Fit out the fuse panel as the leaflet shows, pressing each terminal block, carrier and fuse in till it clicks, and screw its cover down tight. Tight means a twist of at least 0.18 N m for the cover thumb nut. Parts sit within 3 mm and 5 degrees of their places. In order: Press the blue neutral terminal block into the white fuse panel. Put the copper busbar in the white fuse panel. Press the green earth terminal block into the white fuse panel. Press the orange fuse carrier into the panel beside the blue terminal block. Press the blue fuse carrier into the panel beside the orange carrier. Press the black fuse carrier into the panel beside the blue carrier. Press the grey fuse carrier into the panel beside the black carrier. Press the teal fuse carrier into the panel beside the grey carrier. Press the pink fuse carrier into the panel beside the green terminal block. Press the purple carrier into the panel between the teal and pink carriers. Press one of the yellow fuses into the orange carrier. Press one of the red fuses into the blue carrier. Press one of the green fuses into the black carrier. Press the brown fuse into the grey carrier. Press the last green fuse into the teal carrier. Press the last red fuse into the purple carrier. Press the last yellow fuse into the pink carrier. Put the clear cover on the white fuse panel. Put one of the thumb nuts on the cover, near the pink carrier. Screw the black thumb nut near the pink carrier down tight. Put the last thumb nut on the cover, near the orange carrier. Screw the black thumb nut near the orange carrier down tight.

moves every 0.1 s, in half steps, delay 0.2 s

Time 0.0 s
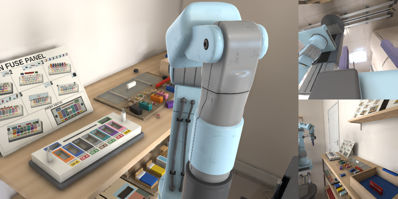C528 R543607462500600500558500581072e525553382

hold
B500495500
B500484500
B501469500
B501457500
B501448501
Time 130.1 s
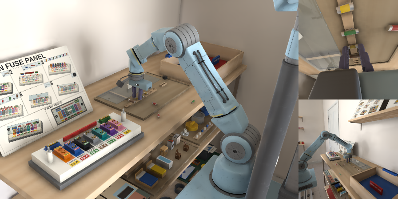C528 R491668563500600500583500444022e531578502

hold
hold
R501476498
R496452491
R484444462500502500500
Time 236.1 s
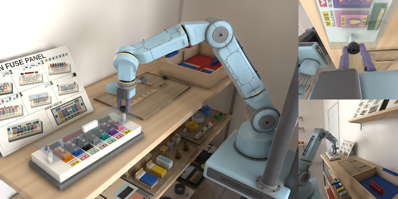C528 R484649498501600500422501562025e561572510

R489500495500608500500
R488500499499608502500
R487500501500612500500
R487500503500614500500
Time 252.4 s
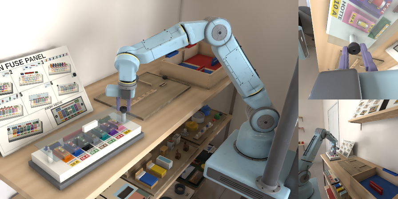C528 R485649499501600501403501524026e561572515

R492500492499606502500
R490500493500608500500
R488500497500608500500
R488500499500608500500
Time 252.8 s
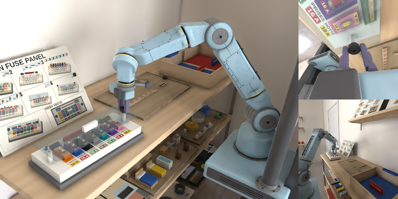C528 R484649497501600500452500588026e561573508

R487500501500612500500
R486500504500612500500
R488500507500610500500
R489500509500614500500
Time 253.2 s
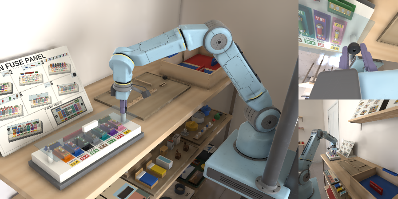C528 R481649497501600500533500595026e559574502

R491500510500612500500
R494500513500614500500
R496502513500614500500e498510468
R498502514500612500500e498508468
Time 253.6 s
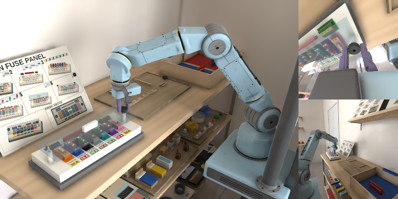C528 R479649499500600500593500536026e558576497

R503502513500612500500e500508471
R504502514500614500500e502508469
R507502512500614500500e503508468
R510502509500612500500e503508466
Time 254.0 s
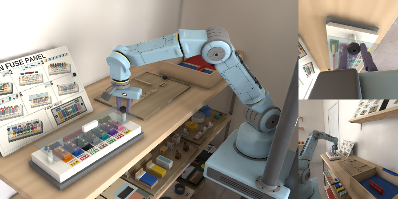C528 R479649501500600500588500453027e558578490

R510502507500610500500e503510466
R509502505500590500500e502510469
R508502502500574500500
R506502502500556500500
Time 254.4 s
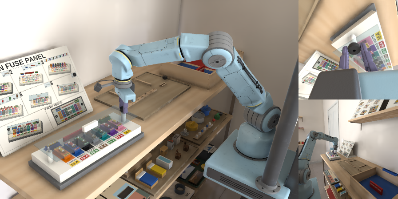C528 R481649503499600500537500407027e559579485

R506502502500544500500
R504502501500534500500
R502502501500528500500
R502502501500518500500
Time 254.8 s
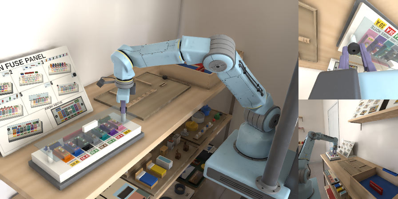C528 R482649503499600500496500400025e559581480

hold
hold
R499502502500504500513
hold
